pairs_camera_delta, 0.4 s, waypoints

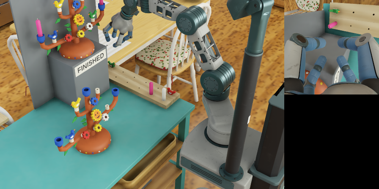R -130 -262 1927, -36 58 73, 12 81 -58, 41, tips 0 -30 157, 30 0 157, 0 30 157, -30 0 157. Base. Camera 2072, -1 -79 -62

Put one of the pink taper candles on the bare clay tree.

position x=-61 y=+78 z=+128 rotation rx=+3.0 ry=+0.3 rz=+1.0 grip=+1 thumb thumb_x=+0 thumb_y=-1 thumb_z=+0 index index_x=+0 index_y=+0 index_z=+0 middle middle_x=+0 middle_y=+0 middle_z=+0 ring ring_x=-1 ring_y=+0 ring_z=+0 | base forward=+0 left=+0 turn_left=+0.0
